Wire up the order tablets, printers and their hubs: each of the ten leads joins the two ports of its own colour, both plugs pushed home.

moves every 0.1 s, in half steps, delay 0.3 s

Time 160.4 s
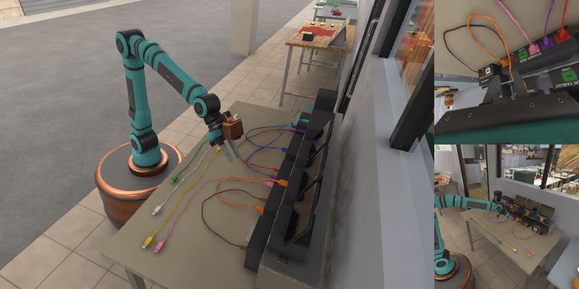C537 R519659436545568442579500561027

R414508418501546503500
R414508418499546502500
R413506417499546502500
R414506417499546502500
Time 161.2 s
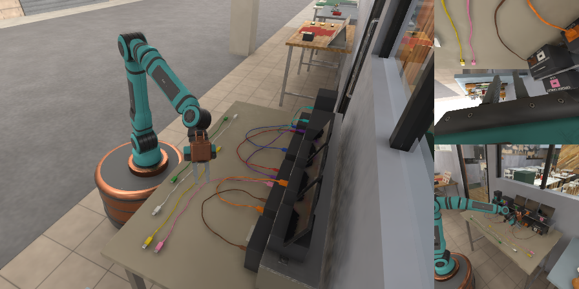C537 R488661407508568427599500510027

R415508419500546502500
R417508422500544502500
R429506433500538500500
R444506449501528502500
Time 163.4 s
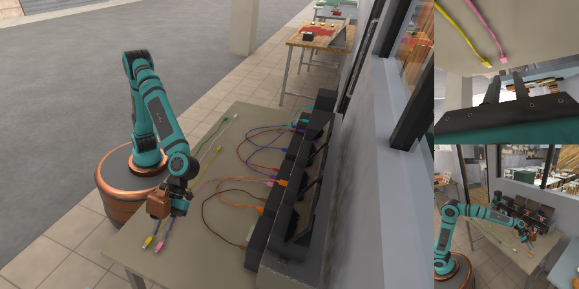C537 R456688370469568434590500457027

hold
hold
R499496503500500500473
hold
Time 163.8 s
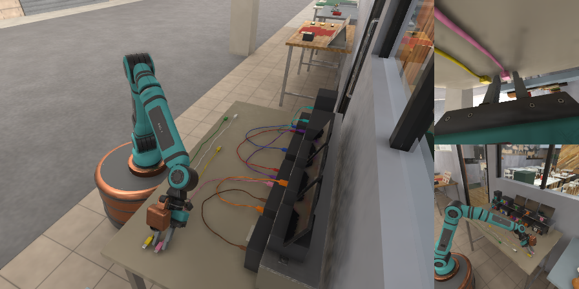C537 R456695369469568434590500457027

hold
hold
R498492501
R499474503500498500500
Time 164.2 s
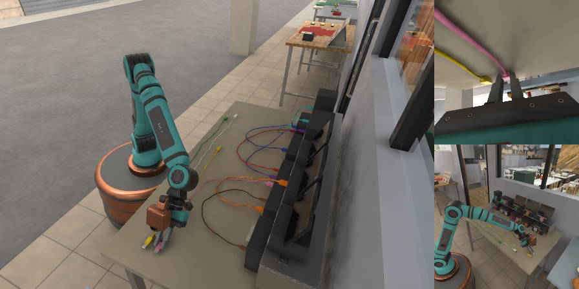C537 R456695369469568434590500457015

R504450503500494500500
R517424503500482500500
R532410503500470500500
R546410502500458500500
R553416504500454500500
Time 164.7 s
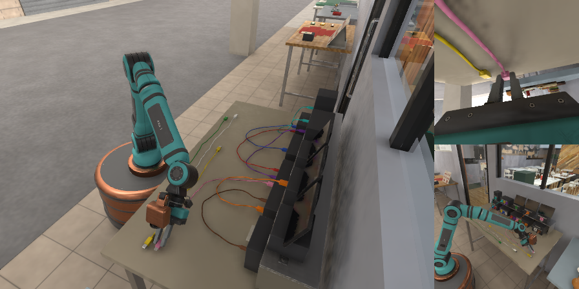C537 R456690370470568433591500459015

R556422505499452498500
R554424505500454498500
R553424505500454498500
R554426505500454498500
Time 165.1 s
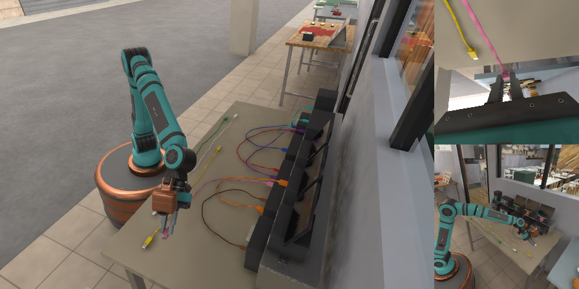C537 R466673370490569428599501486015

R556424504498452498500
R556424506498452498500
R556426506498452500500
R558430505500452500500
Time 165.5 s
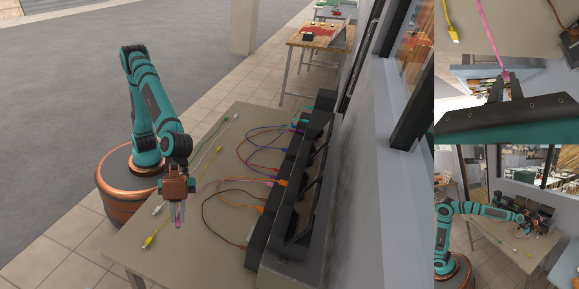C537 R475662370508569428599500511015

R563440505500452500500
R569450505501452498500
R574462507499452497500
R580472509499452497500
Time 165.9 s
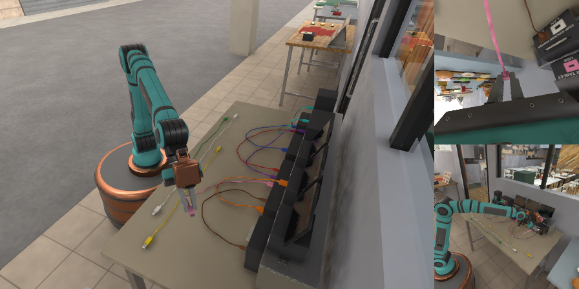C537 R487648371531568434590500543015

R585484509500452500500
R588492508500452500500
R590494508500452500500
R592498506501454499500
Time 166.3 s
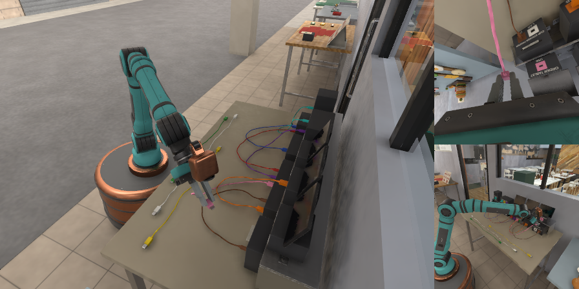C537 R501643372549568446574500567015

R598498503502458499500
R601498494502462499500
R589500488500474500500
R565498485
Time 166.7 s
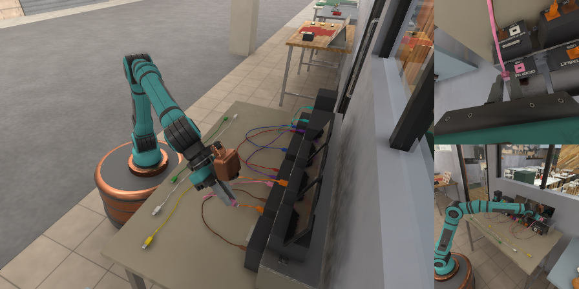C537 R515642372561568459555500583015

R535496490499496498500
hold
hold
hold
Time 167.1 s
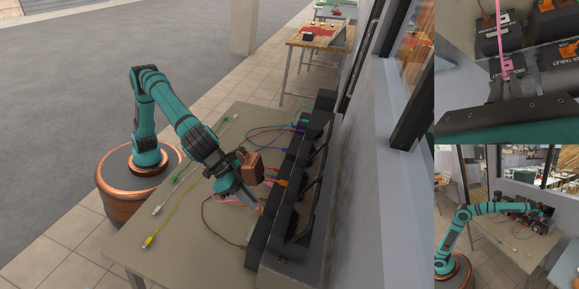C537 R530643370566569469543500590015

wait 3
R504510500
R510524498
R515546495
R515558495
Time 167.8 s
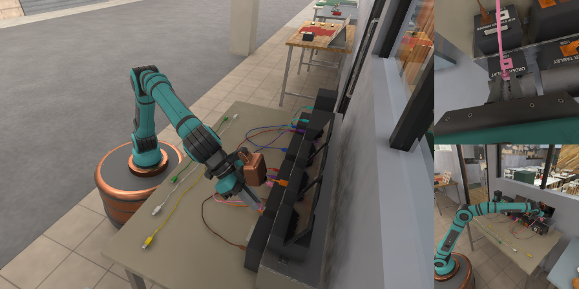C537 R531643369566568469542500591015

R514554496
R514540496
R514522496
R517510494
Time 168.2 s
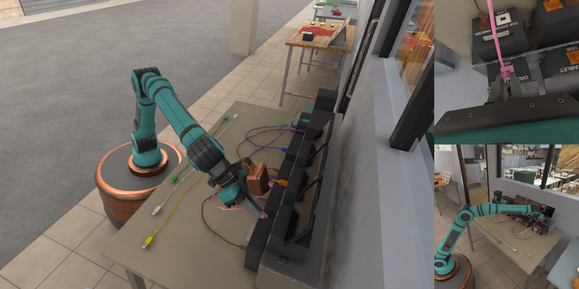C537 R534653368566568469542500591015

R519500493
R521496493
R523496492
R522496490
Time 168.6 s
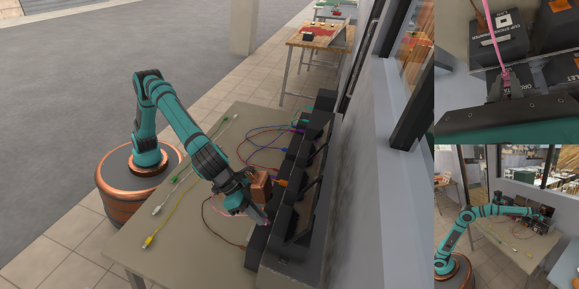C537 R537656367566568469542500591015

R520498491
R520498491
R516498492497500499500
hold
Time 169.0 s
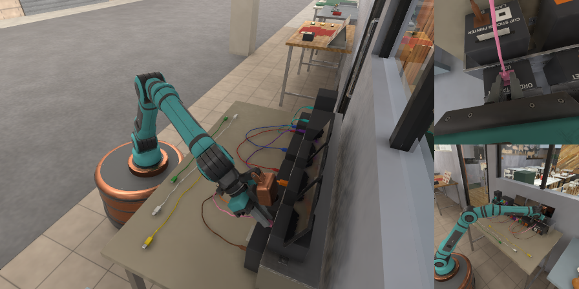C537 R540656365566569470542500591015

R504498498
R497498503
R495498504
hold
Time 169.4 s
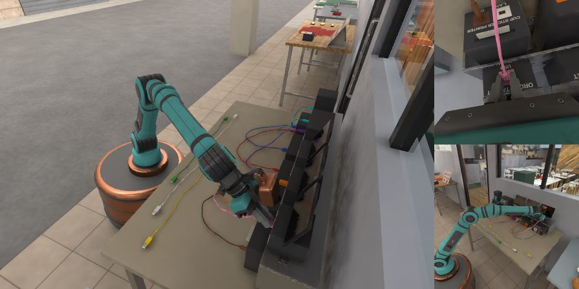C537 R541656365565569470542500591015

hold
hold
hold
hold
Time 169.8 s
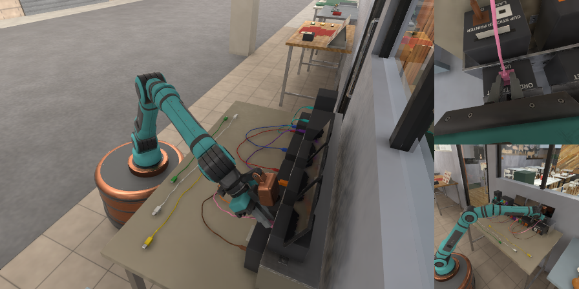C537 R541656365566568469542501591015

hold
R497498504502500499512
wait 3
R490486507500498500500
R477472513498496501500
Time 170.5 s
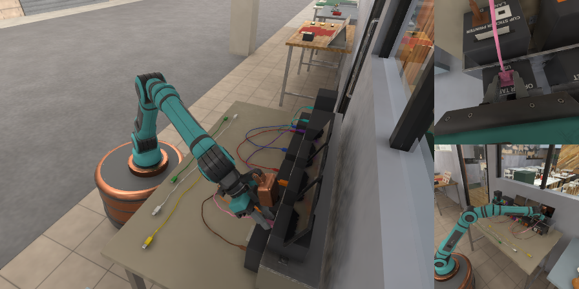C537 R541656365566568469542500591027

R454460530498490501500
R433456555500482500500
R421468578500472500500
R419484599500464500500
R423506612501458502500
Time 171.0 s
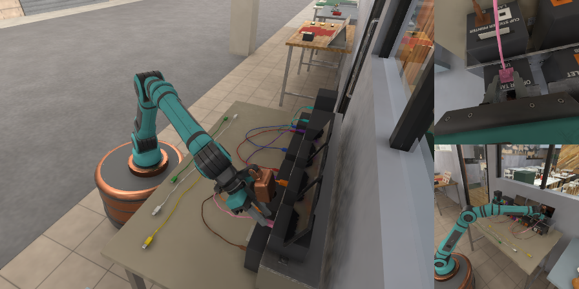C537 R536652368567568471539501592027

R431516622502454501500
R439520626502452502500
R448522631502452500500
R459526635500452500500
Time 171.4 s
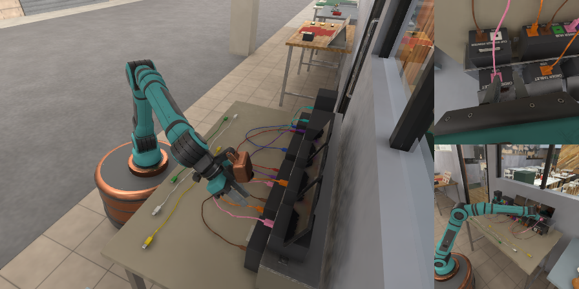C537 R522651385572568486518501598027

R466526638502452500500
R474528638502452502500
R478528638502454502500
R483528642502454500500
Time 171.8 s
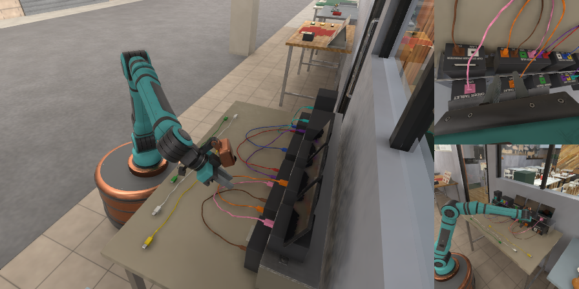C537 R514654405573568505493501600027

R483528641502454501500
R484530641502452501500
R485528640502452501500
R485528640502452501500
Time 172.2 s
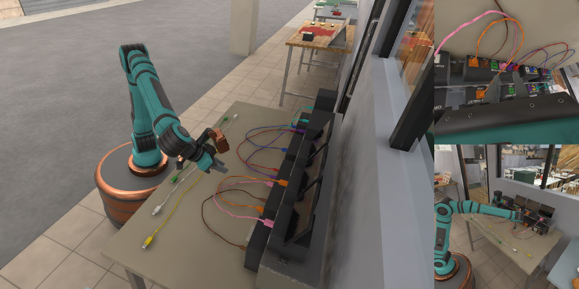C537 R510660429569568525465501594027

R484528640500454500500
R484530638500454500500
R483528639502454501500
R484528636501454501500
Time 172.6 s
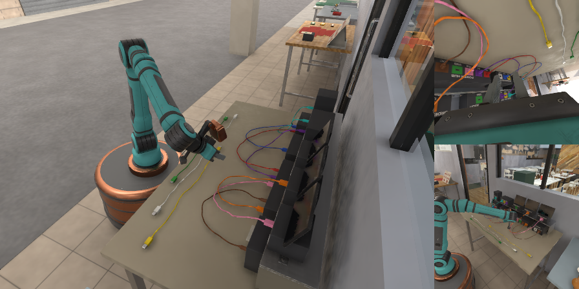C537 R507665454559568544440500580027

R484526634501456502500
R486524616501460502500
R488518591501470502500
R492512558501480502500
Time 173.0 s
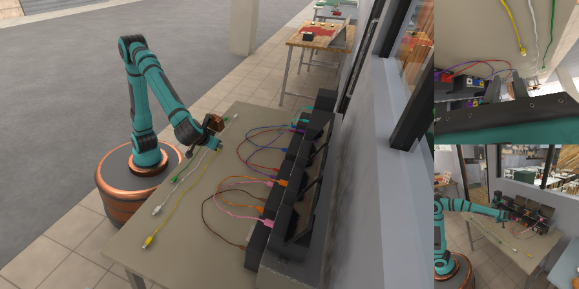C537 R504670478545568558421501561027

R497504529500490500500
R499500512
hold
hold
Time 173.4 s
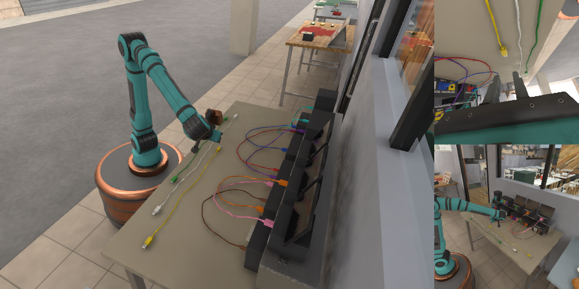C537 R502674496532568566410500544027

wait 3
R502518510
R509540520
R515572528
R515588528
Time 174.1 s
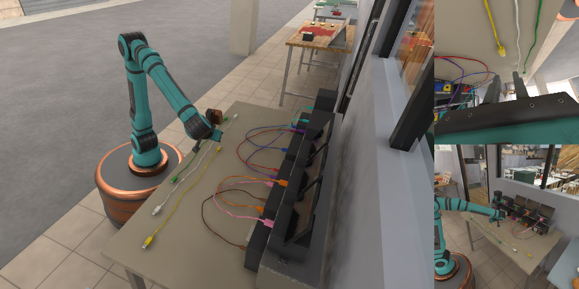C537 R502675497531568566409500542027

R510586522
R506566513
R501536506
hold
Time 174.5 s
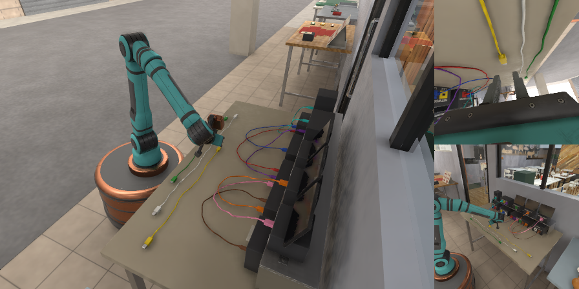C537 R505688501531568567409500542027

hold
hold
R499496503498500501473
hold
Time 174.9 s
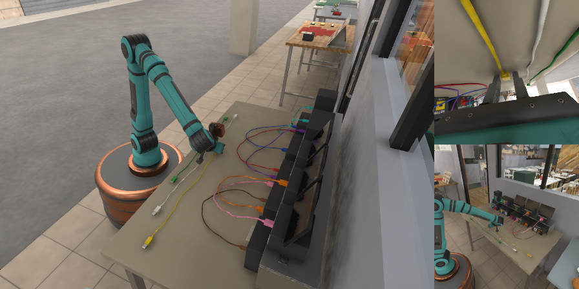C537 R505695502531568566409500542027

hold
R498498501
R500494500500502500500
R501476502500504500500
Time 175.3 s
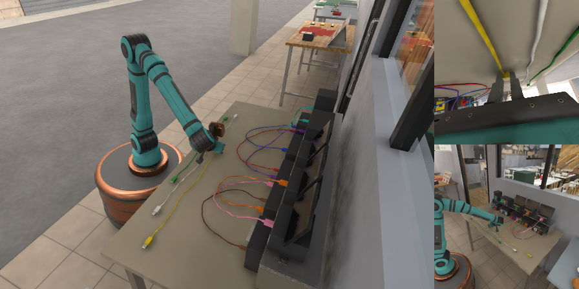C537 R505695502531569566409500542015

R506452504500508500500
R522432509500520500500
R540422514500532500500
R555428518500542500500
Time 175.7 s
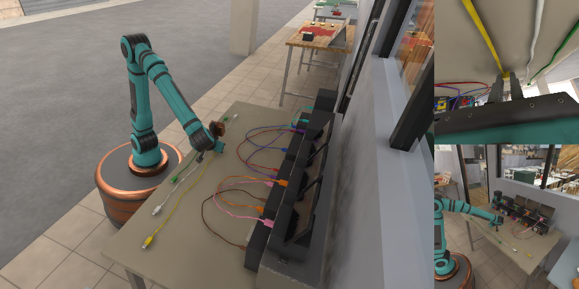C537 R506693502532569566410500544015

R561436519499546498500
R565444520500546497500
R566444521500546497500
R569448521500548497500
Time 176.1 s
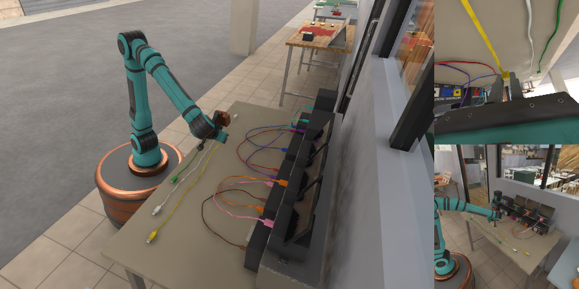C537 R513680504543569558420499560015

R567448522499548499500
R568450521498548499500
R569450520498548499500
R568452522499548497500
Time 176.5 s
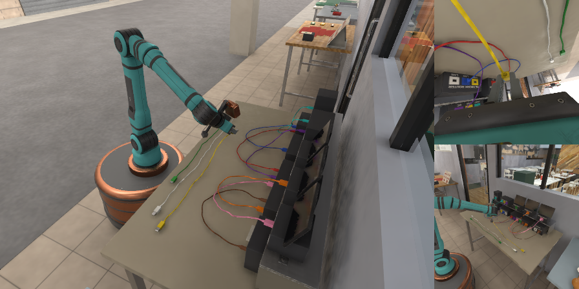C537 R527670508560569541444499583015

R570452521499548497500
R569452521499548497500
R569454520498546499500
R569454521498546500500
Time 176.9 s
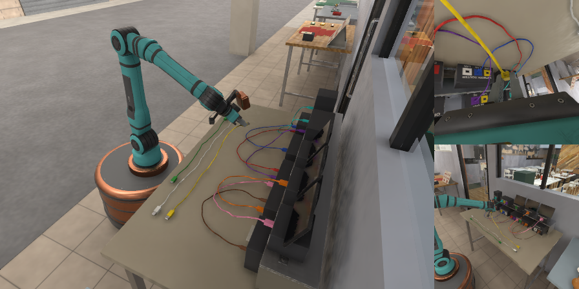C537 R538663511568569525466500594015

R572458520498548500500
R573470515500548498500
R576490505500546498500
R582524491500546498500
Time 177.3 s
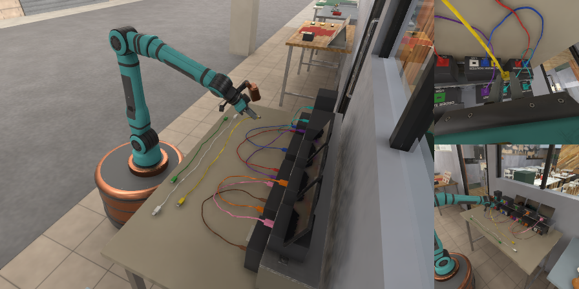C537 R550655514572569504495500600015

R584556477500544498500
R585576468500540498500
R580580465499532498500
R564566470499522498500
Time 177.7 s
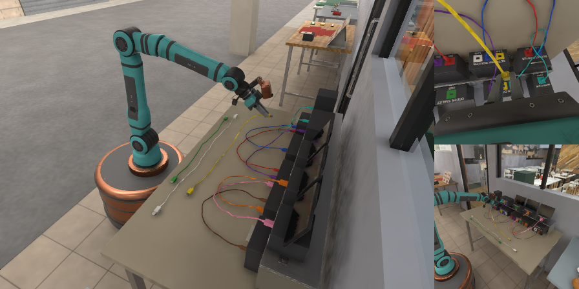C537 R564655514570569483524500597015

R545548478499512498500
R523524488
hold
hold
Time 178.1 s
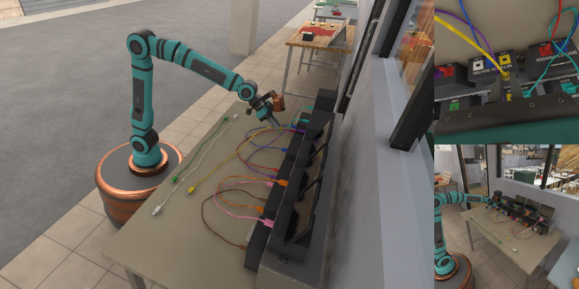C537 R578669509567568470541500591015

hold
hold
hold
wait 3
R497498499
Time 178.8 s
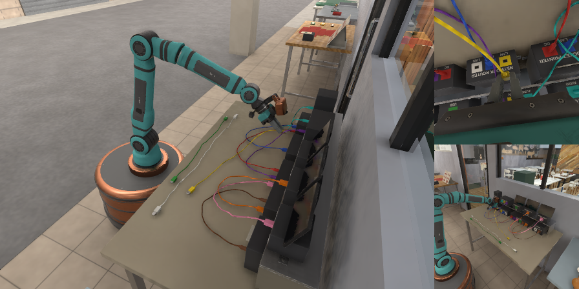C537 R580671507567568469542500591015

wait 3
R503522497498502501500
R508546494497502499500
R512568492
R514568493
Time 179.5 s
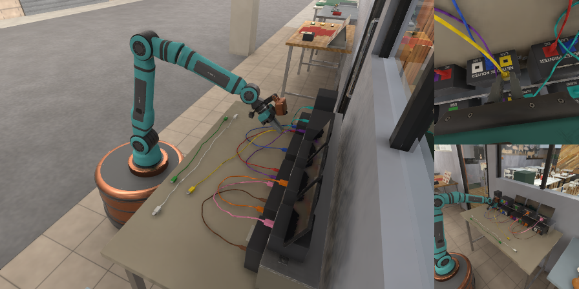C537 R580672507567568469542500591015

R513556494
R513542494
R513524494
R514508493
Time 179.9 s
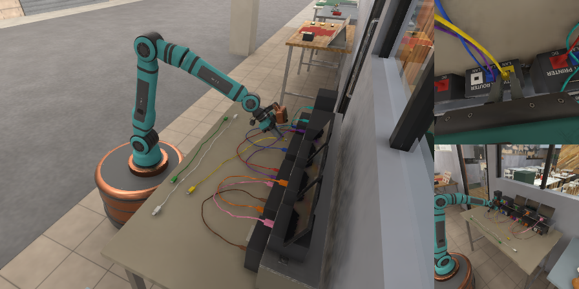C537 R583683506566568468543501590015

R518500491
R522498490
R524498489
R524496489
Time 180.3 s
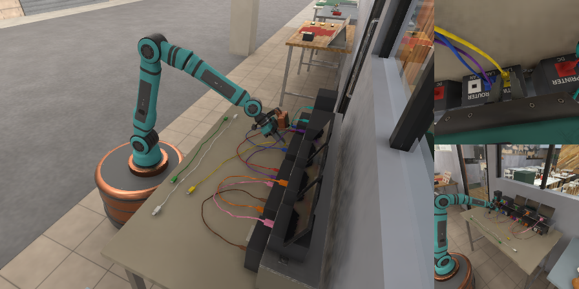C537 R586688504566568468543501590015

R523498487
R521498488
hold
hold
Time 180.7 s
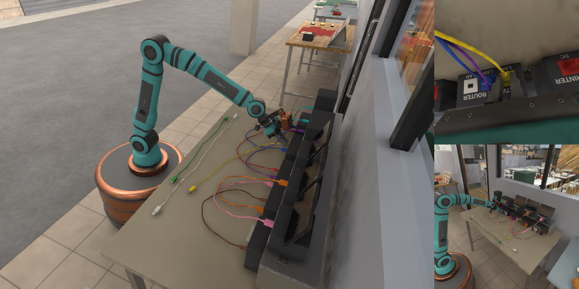C537 R589688503566569469543501590015

R505498496
R496498500
hold
R496498500
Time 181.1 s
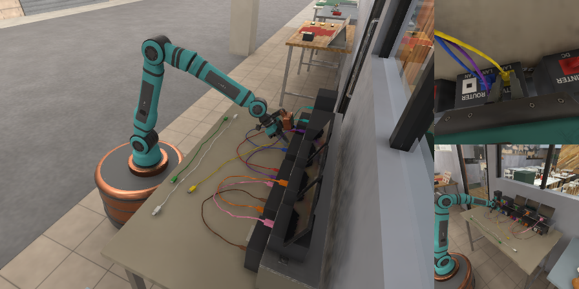C537 R590688503565569469543501590015

R496498500
hold
hold
hold
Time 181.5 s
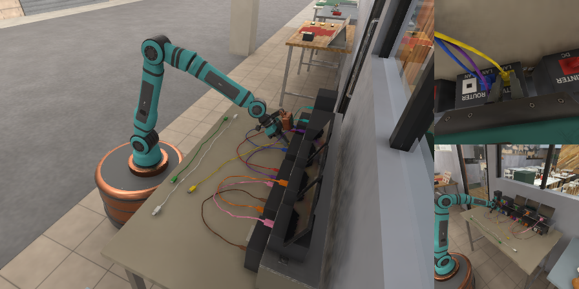C537 R590688503567568468543500590015

hold
R496498500500500500512
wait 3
R492488506
R477474513
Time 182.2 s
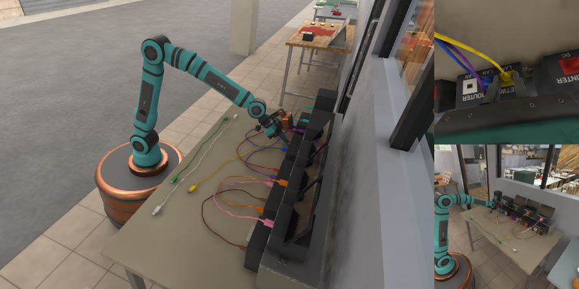C537 R589688502567568469543500590027

R455450521500504500500
R433428531500510500500
R421412538500518500500
R413404541500526500500
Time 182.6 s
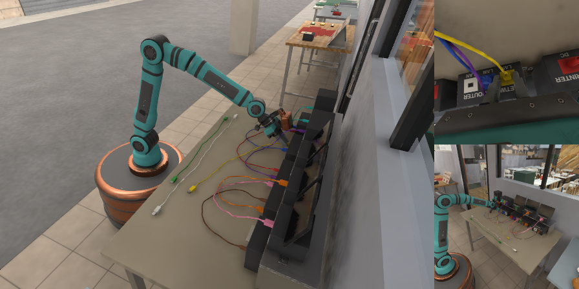C537 R588686503567568469543500590027

R410406532500536500500
R407414520498542501500
R405430498498546501500
R406452474498546501500
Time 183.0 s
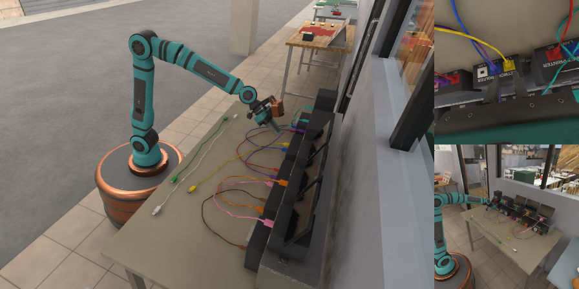C537 R573670510562568461553500585027

R411474451500548500500
R414492433500548500500
R415500424500548500500
R415504419499548502500
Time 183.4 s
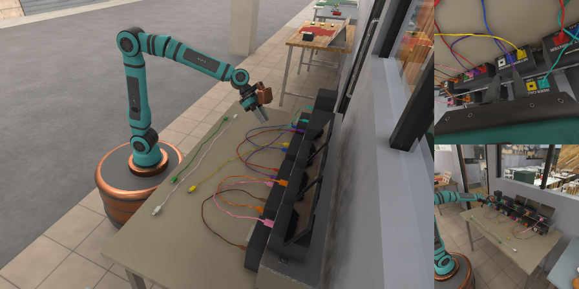C537 R557659509549567445574500567027

R417506418499548502500
R418508419499548502500
R417508419499548502500
R416508418499548502500
